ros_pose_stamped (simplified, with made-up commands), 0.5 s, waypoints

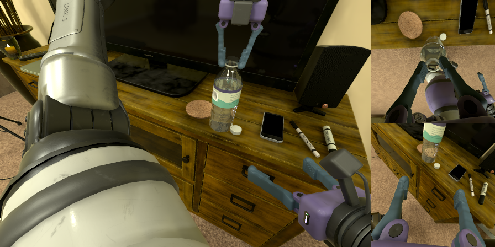R 332 121 124, 35 81 -47, 92 -39 0, 100. L 393 351 242, -1 0 -100, 68 -74 0, 28. Camera 84 71 408, 39 62 -68, 85 -53 0
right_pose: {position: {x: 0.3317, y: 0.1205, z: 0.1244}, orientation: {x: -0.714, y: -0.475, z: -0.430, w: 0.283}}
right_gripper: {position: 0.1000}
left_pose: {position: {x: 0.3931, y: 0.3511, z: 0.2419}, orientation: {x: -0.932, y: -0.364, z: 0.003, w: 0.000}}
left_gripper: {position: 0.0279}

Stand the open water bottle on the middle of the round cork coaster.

right_pose: {position: {x: 0.3319, y: 0.1203, z: 0.1245}, orientation: {x: -0.713, y: -0.474, z: -0.430, w: 0.284}}
left_pose: {position: {x: 0.4055, y: 0.4540, z: 0.2424}, orientation: {x: -0.931, y: -0.365, z: 0.001, w: 0.002}}
left_gripper: {position: 0.0215}
